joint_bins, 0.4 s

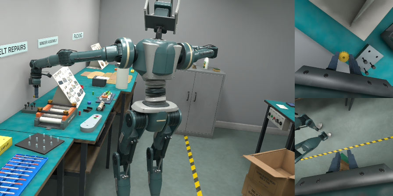R joints 112 76 -110 129 -85 88 -8, 339 -299 245, 0 0 -100, 87 -50 0, 22. L joints 53 73 -69 48 -88 72 -117, 389 666 73, 0 1 -100, -100 1 0, 30. Torso joints 457. Base. Camera -1354 756 644, 84 -45 -30, -43 -89 12

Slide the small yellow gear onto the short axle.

128 128 128 128 128 128 128 51 145 159 138 179 121 159 210 52 128 128 128 128
